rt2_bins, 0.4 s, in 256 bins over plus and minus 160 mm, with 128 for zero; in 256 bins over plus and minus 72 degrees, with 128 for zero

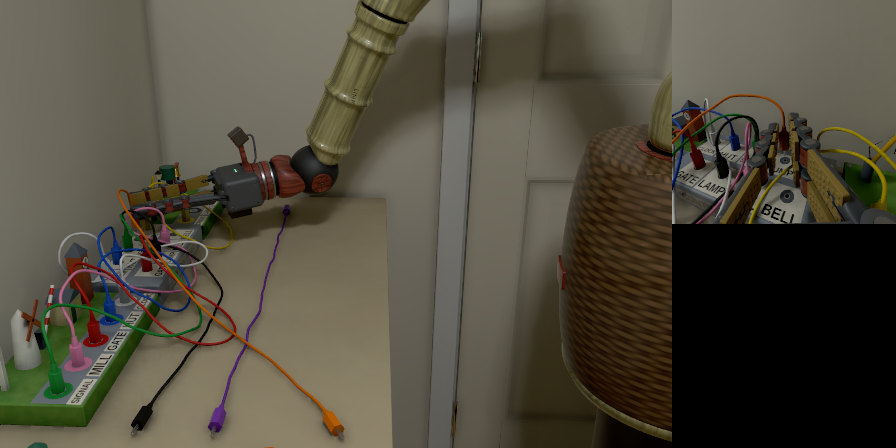R 828 10 85, 86 50 -11, 50 -87 0, 13. Base. Camera 343 902 433, 19 -91 -36, -98 -20 -1

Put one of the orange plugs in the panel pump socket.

0 127 128 122 128 128 128 255 128 128 128
